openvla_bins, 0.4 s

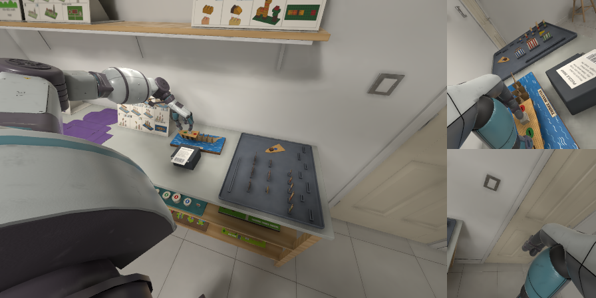R 557 39 168, 0 72 70, 74 -47 49, 119, tips 21 -14 152, 30 130 154, 6 130 155. L -230 -127 904, -1 71 70, -98 -15 14, 20, tips 22 -29 153, 23 -84 153, 8 -55 93. Base. Head 48 44. Camera 640, 0 -72 -69

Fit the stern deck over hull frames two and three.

128 128 128 128 128 128 255 128 128 128 128 128 128 128 128 128 129 119 120 128 128 128 60 128 131 128 127 122 129 128 128 128 128 128 128 128 128
